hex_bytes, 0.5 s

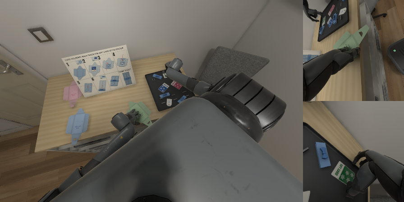R 155 719 648, 17 98 7, -23 -3 97, 37, tips 17 10 114, 27 83 115, 6 44 75, -13 40 67. L -160 731 196, -40 91 -13, -54 -34 -77, 47, tips 71 -87 87, 34 -146 93, 6 -156 98, -22 -148 93. Base. Camera 1615, 0 89 45, 100 0 0

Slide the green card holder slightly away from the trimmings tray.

8008008008008008009CA8008008008008008008008008008008008006D87FF84B8B56FBA768628008008007FE7F47F38007F27F6800800800800800800
